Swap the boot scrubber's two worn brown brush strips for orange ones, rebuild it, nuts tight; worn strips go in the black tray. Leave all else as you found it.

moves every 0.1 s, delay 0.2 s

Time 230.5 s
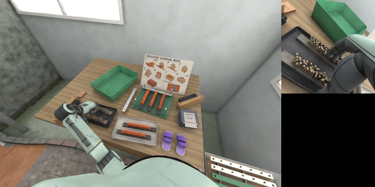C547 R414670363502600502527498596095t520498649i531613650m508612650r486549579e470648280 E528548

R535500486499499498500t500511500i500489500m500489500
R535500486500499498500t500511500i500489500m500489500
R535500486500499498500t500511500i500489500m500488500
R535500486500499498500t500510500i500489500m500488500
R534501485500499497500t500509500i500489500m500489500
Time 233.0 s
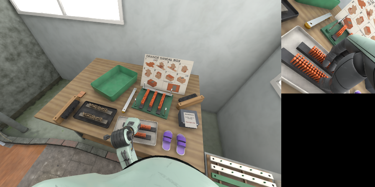C547 R491671333514599502517495598028t519532648i531579650m508580650r487549579e515661236 E528548

R498515501
R498517501501501500500
R500514500
R500508500500500500500
hold
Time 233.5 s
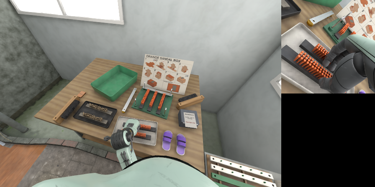C547 R491677333515599503518495598028t519532648i531579650m508580650r487549579e517661233 E528548

hold
hold
Rt500504500i500497500m500497500
Rt500505500i500496500m500495500
Rt500505500i500496500
Rt500504500i500495500m500495500
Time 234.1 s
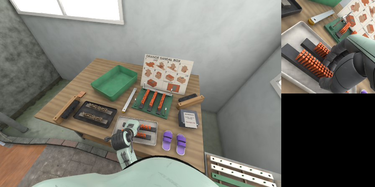C547 R491678333515599503518495598023t519535648i531577650m508577650r487549579e517661233 E528548

Rt500501500i500499500m500499500
Rt501515496i499494498m500493497r500500499
Rt503531488i498487495m499487493r500500496
Rt505539483i497482493m499482491
Rt504536484r500500496
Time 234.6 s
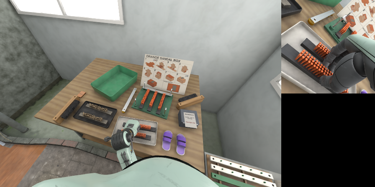C547 R491678333515599503518495598016t520539648i531574649m508574649r487549578e517661233 E528548

Ri497481493m499482492r500500497
Rt504534485i498482493r500500497
Rt504532487i498483494m498483493r500500497
Rt503530488i498484494m498484493r500501497
R500495500t503526490i498486495m499486494r500501497
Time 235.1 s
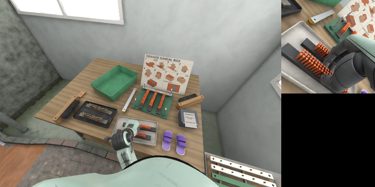C547 R491678333515599503518495598015t520540648i531574649m509574649r487549573e517661233 E528548

R500486500t502524491i498487496m500487495r500501497
R500475501t502523492i498488496m500488495r500501497
R500466502500499500500t502522492
R503469509499495500500t502521493i499489496m499489495r499502499
R508478521498488500500t502520493
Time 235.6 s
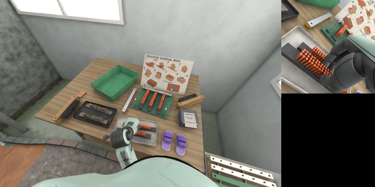C547 R491670333515599503517495598015t520540648i530574650m508574650r487550568e515661236 E528548

R512486530497482500500t502522492
R514492535497480500500t502523492i498488497m499488495
R515496536497479500500t502525491i498488496
R516497539497477500500t502526490i498487495m499487494
R518496545497474500500t502525491i498487496
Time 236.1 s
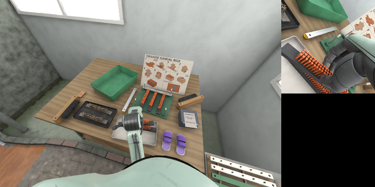C547 R496661347514599502489499599015t520539648i531574650m508574649r486552568e508662252 E528548

R520496549497472500500t502524491i498488496m500488495
R520496549497471500500
R519496547497472500500
R517496543497475500500
R515496539497478501500
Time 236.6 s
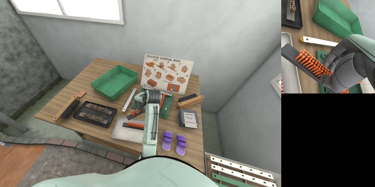C547 R506659373513599502441506580015t519539648i530574650m508574649r486552568e513656281 E528548

R514497536497479501500
R514498534498480500500t502523492
R513499532498481500500
R511505527499484500500
R507515520499488500500
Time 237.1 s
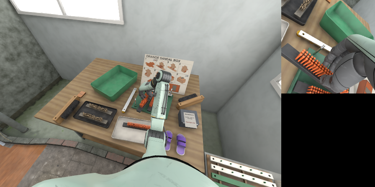C547 R515658395512599500411510545015t519539648i530574650m508574650r486552568e523637312 E528548

R504522512500493500500
R502522505
R500517500
R500508499
R500501500500500499500
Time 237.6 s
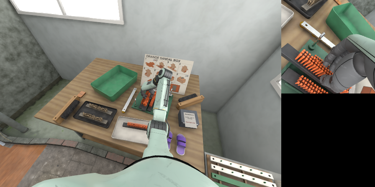C547 R517667402511599500406510533015t519539648i530574650m508574649r486552568e524633316 E528548

hold
hold
R500502500501501501500
R501504500
R501505499
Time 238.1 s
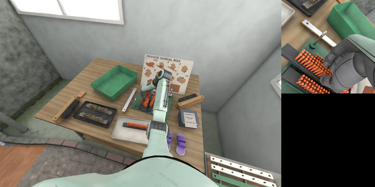C547 R517668402512599501406511533015t519539648i530574650m508574649r486552568e524633316 E528548

R500504499
R498504500
R497503501
R497502501
R498502501500500501500
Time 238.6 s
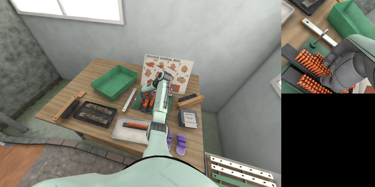C547 R517671402511599501407510534015t519539648i530574650m508574649r486552568e524634315 E528548

R501503500501500505500
R505503500503501509500
R508503500504501511500
R508502501503501510500
R505500501501501506500
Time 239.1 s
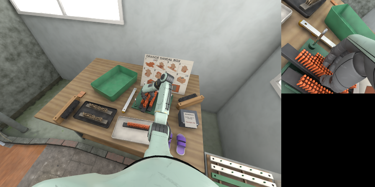C547 R517672402502600504406500535015t520539648i530573649m508573649r486552568e526635314 E528548

hold
R501500500t502522492i499489496m499489495
hold
hold
R503500503
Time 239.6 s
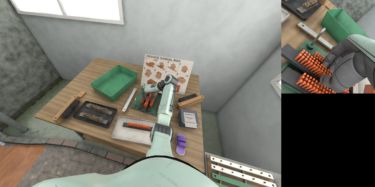C547 R519672403494600506407493536015t520539648i531573650m508573649r486552568e529635313 E528548

R504500507498500500500t502524491i498488496m499488495
R505500511
R505501514
R506501514501500500500
R505500512502500500500
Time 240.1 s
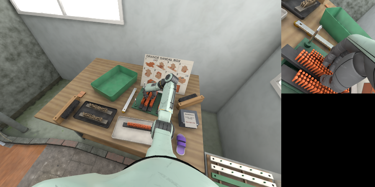C547 R520672406495600504407494536015t520540648i531574650m508574649r486552568e530632316 E528548

R504500509502500499500
R503501507502500499500
R502501504
R501501501501500500500
hold
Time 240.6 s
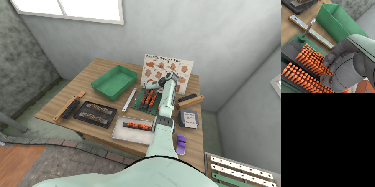C547 R522672412495600506407493535015t520540648i531574650m507574650r486552568e531627320 E528548

hold
Rt501519494i498490497m500490496
Rt500506498i499497499m500497499
Rt500499500i500501500m500501500
hold
Rt500499500
R501502501t499498500i500501500m500500499
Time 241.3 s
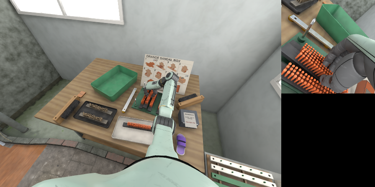C547 R522672412495600507407493535018t521539648i531576650m508575650r486552568e531628320 E528548

Rt499497500m500501500
hold
R501501500t498496501i500501500m499501500
R501496500
R501491500t497495501i500501500
R500489500
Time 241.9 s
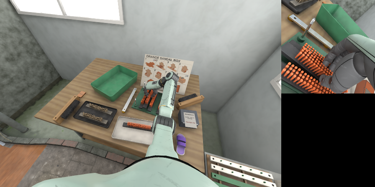C547 R522672412495600507407493535020t521538648i531577650m507577650r486552568e531627320 E528548

R499490499t500499500m501500500r500498504
R499494499r501497507
Rr501497508
Rr500499507
Rr500500505
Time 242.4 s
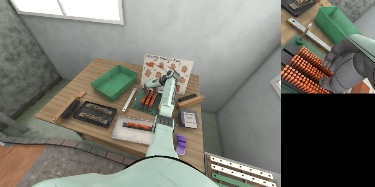C547 R522668412495600507407493535024t519534648i531578650m508577650r486549573e531627320 E528548

Rt500498500i500502500m500502500
R500498500r500500502
R500496500
hold
hold
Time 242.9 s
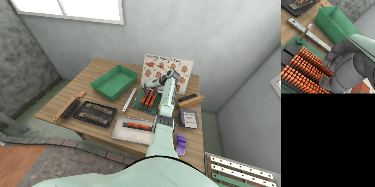C547 R522667412495600507407493535027t519533648i531579650m508579650r487549579e531627320 E528548

hold
R500497500
R500491500e500492500
R500484500e500484500
R500482500e500481500
R500486500e500485500
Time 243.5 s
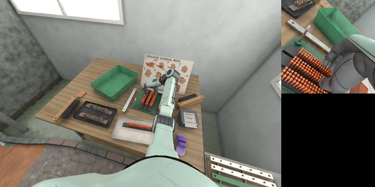C547 R522666412495600507407493535028t519533648i531580650m508579650r486549580e531625321 E528548

Re500492500
hold
hold
hold
hold
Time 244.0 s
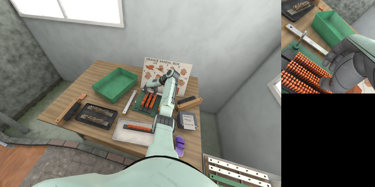C547 R522667412495600507407493535028t519533648i531580650m508579650r486549580e531627321 E528548

R497501490500506499500
R493503480501512499500
R490504473501515499500
R490504472500516499500
R490505471500516499500
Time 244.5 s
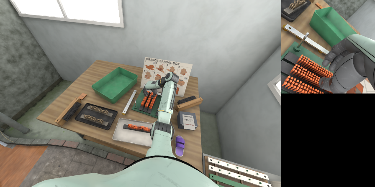C547 R520667406497600508412494546028t519533648i531580650m508579650r486549580e529633314 E528548

R489506469500518499500
R488506466500520499500
R487506464500521499500
R486506461500523498500
R485507457500525498500
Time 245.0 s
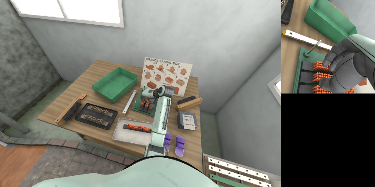C547 R515670389503600509433495574028t519533648i531580650m508579650r486549580e521651292 E528548

R484508455500526498500
R483508453500528498500
R483508452500529498500
R483508453500527498500
R485507458500525498500
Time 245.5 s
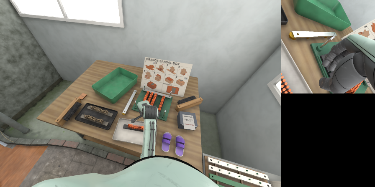C547 R506674361511599506483495599028t519533648i531580650m508579650r486549580e510662254 E528548

R489508469500519499500
R493508481500512499500
R497506491500506499500
hold
hold
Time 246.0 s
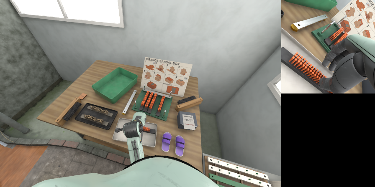C547 R501678346515599504514494599028t519533648i531580650m508579650r486549580e511662239 E528548

hold
R497508502499501501500
R495515504498502501500
R496516503
R498514501
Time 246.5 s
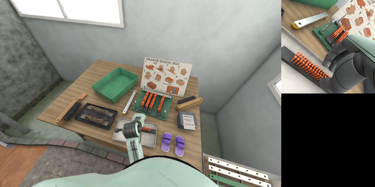C547 R500681346514599503516495599028t519533648i531580650m508579650r486549580e512662239 E528548

R500509500
R500503500
hold
hold
Rt500501500i500498500m500498500
Rt500505500i500495500m500495500
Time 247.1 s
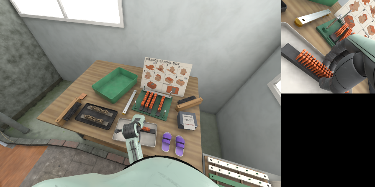C547 R499686347514599502516496599028t519533648i531580650m508579650r486549580e512661238 E528548

hold
Ri500495500m500495500
Rt500503500i500496500
Rt501506499i499496499m500497499
Rt502523492i498489496m500490495r500500497
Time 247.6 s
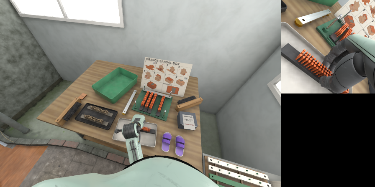C547 R499685347514599502516496599019t519536649i531574650m508574650r486549580e512661238 E528548

Rt504537484i497483493m499483491r500500496
Rt504534485m499484492
Rt504533487i497483494m499484493r500500497
Rt504532487r500500497
Rt503530488i497484494m499485493r500500497
Rt503527490i498486495m499486494r500501497
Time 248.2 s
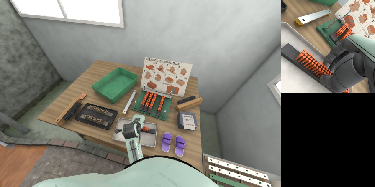C547 R499686347514599502516496599015t520539648i531573650m508573649r486549575e512661238 E528548

R500498500t502523492i498488496m499489495r500501497
R500490500t502521493i499489497m499489496r500501497
R500479500t502520494i498490497m499490496r500501497
R501468502t502519494r500501497
R503463505499497500500t502518494i498491497m500491496
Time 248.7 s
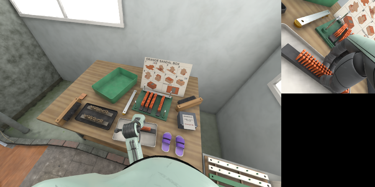C547 R499683347514599502516496599015t519539648i531573650m508573650r486550570e512662239 E528548

R510470514498488500500t502517494i499491497r500501498
R518482525496480500500t502517495
R522491531496476500500t502519494m499491496
R524496533496473500500t502522492i498489496m499489495
R526498535496471500500
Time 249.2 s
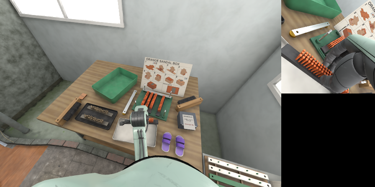C547 R505668355514599501494500600016t520538648i531573650m509573650r486551567e509662253 E528548

R528498538496469501500t502523492
R527497538496469501500
R526497536496471500500t503525491i498488496m499488495
R524498533497472500500
R521498530497475500500
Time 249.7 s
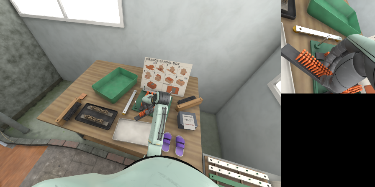C547 R520667377512599500437508577015t519539648i530573650m508573649r486551567e519653286 E528548

R519498528497478500500
R519499526497479500500
R517507523498481500500
R514517519498484500500t502524492i499488496
R508522511499490500500
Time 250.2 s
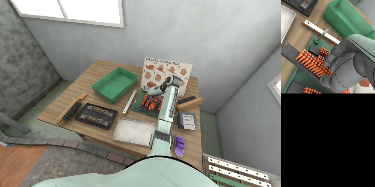C547 R531668392512599499410511542015t519539648i530573650m508573649r486551567e529638308 E528548

R503521504
R500514500t502523492i498489496m499489495
R500505499t502522493
R500500499500500500500t502521493i498490497m500490496
R500500500m500490496
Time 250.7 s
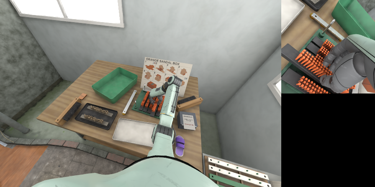C547 R533677395512599499407512534015t519539648i531573650m508573649r486551567e531636311 E528548

hold
hold
R500500499501500500500
R500501499
R501502499t502520494
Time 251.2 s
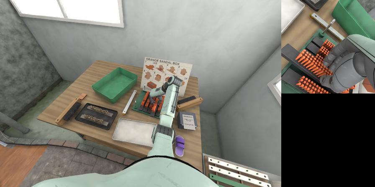C547 R533677395512599499407511534016t519539648i531573650m508573650r486551567e531636311 E528548

R500503500
R499504501i499490497
R497503501t502519494i499491497m499491496
R497502501
R497503500t501518494i499492497
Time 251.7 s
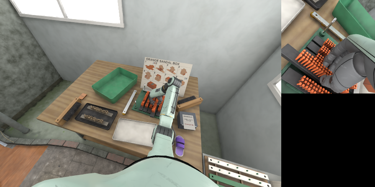C547 R533678395512599500407511534016t519538648i531573650m508573650r486551567e531636310 E528548

R500504500502500503500
R503504499503501508500
R506504500503501510500t502523492i499492497
R508503501503501511500t502525491i498491497m500491496
R506501501502501508500t502525491i498490497m500490496
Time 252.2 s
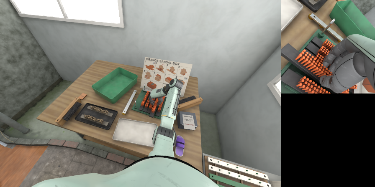C547 R533679396504600502406503535016t519537648i531572649m508572649r486551567e532637310 E528548

Rt502526491i498488496m500489495
R500500500i498487496m499487495
hold
Rt502524492i498488496m499488495
R502500503t502523492m500489495
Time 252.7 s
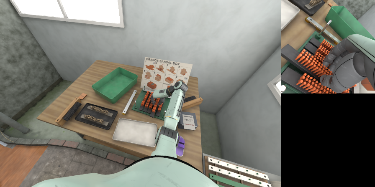C547 R535680396495600505407494536015t519539648i531573650m508573650r486551567e535637309 E528548

R504500506499500501500t502521493i499489497
R505500510
R505500513t501520494i498490497m499490496
R505500513501499500500t501519494i498491497
R506499513t501517495m499491497
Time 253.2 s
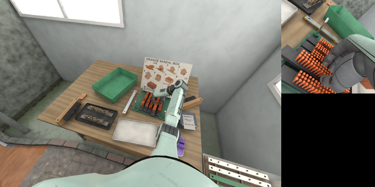C547 R536680399495600504407494536015t520539648i532573650m509573650r486551567e537634311 E528548

R505500510502500499500t501516495i499492497m499492497
R503501508
R501501504502500499500t501515495
Rt501516495
Rt501519494i498490497m500491496
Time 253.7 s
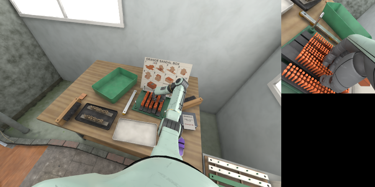C547 R538680405495600506407494535016t520539648i531574650m508573650r486551567e539629316 E528548

Rt501521493m499490496
Ri498489496m499489495
hold
Rt501518494i498491497m500491496
Rt500508498i499496499m500496499
Rt500499500i500501500m500501500
hold
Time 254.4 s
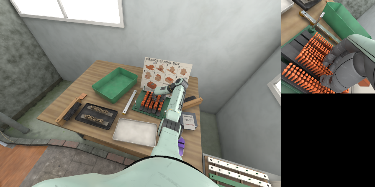C547 R538680405496600507406494535016t520539648i531573650m508573650r486551567e539629316 E528548

Rt500499500i500501500m500501500
Ri500501500m500501500
Rt499497500i500503500m500502500
Rm500503500
Ri500503500
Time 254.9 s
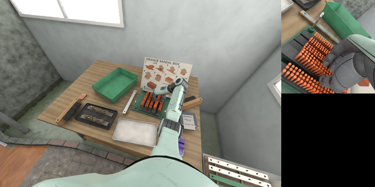C547 R538680405496600507406494535019t521538648i531575650m508575650r486551567e539629316 E528548

Rt498496500
Rm499502500
R500497500
R500492500t499496501i500503501m499502501
R500489500m500500501
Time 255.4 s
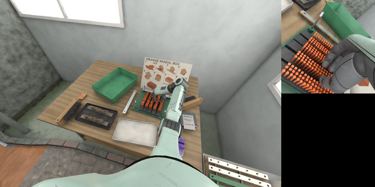C547 R539680405496600507407493535021t520537648i531576649m508576649r486551567e539629316 E528548

R500490499i500501500m501500500r500499502
R500493500t500501501i500499500r500498506
Rt500502500r500497508
R500500500r500498508
Rr500499507
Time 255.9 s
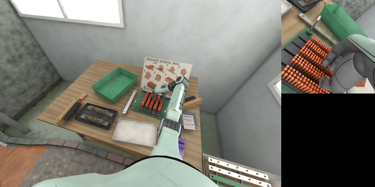C547 R539675405496600507407494535027t519533649i531579650m508578650r486550569e539629316 E528548

Rt500499500i500501500m500501500
R494497500t500495500i500504499m500505500
R485493501t500493500i500506499m500507500r500500501
R469494503499500500500
R455498504498499500500i500503500
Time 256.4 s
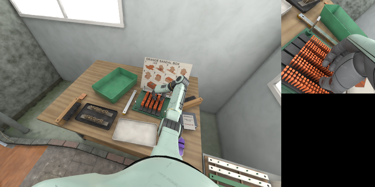C547 R537674405496600507407494535029t519532649i531580650m508580650r486548579e537629316 E528548

R446501505
R444501506499499500500
R444500505499499501500
R444500505499499501500
R444500505499499501500
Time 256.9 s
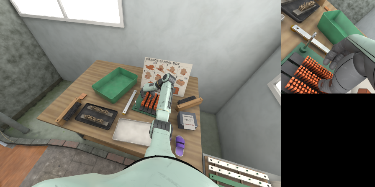C547 R510674408496600504406495534038t519528649i531584649m508585650r486548579e524632317 E528548

R445501505
R455509504499500500500
R467518503
R482522502500499501500
R494521500
